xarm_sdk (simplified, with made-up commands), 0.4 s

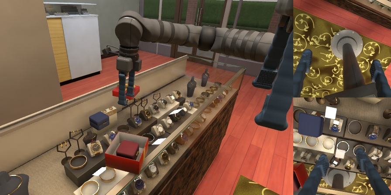R 579 -407 104, 6 -2 -100, -35 -94 0, 60. L 339 -33 302, 0 0 -100, -49 -87 0, 124. Camera 545 207 426, -6 -88 -47, -100 5 4
right.set_servo_cartesian([578.5, -406.5, 103.6, -179.8, -3.6, -20.3])
right.set_gripper_position(408)
left.set_servo_cartesian([338.7, -32.8, 301.8, 179.9, -0.1, -29.2])
left.set_gripper_position(850)

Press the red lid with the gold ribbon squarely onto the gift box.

right.set_servo_cartesian([585.8, -523.8, 100.0, -180.0, -6.0, -21.5])
left.set_servo_cartesian([338.8, -32.9, 301.9, 179.9, 0.0, -29.2])
